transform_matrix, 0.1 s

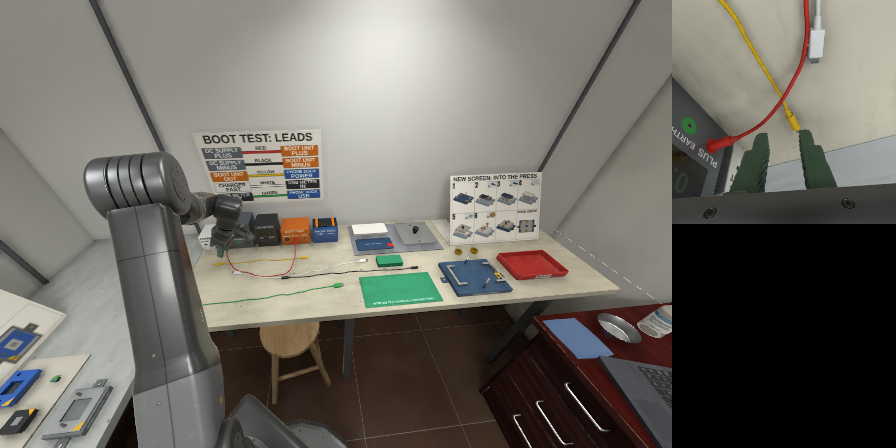R 573 -379 73, 37 14 -92, -35 94 0, 27. Base. Camera -122 -76 667, 42 -68 -60, -85 -53 0
matrix: -0.858 -0.352 0.375 0.573 -0.322 0.936 0.142 -0.379 -0.401 0.001 -0.916 0.073; gripper: 0.027
base: 0.000 0.000 0.000

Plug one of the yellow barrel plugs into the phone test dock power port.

matrix: -0.824 -0.433 0.367 0.582 -0.393 0.902 0.180 -0.367 -0.408 0.004 -0.913 0.070
